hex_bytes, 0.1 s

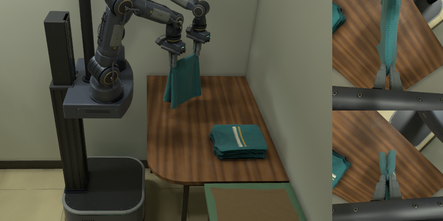R 60 845 1607, 3 100 2, -74 1 68, 7. L 179 846 1736, -2 100 -2, -73 0 68, 7. Base. Camera 1163, 2 57 82, 100 -3 0

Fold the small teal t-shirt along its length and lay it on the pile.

8327C47F37F9800758F1783783D7F08067FF75BF10800800800
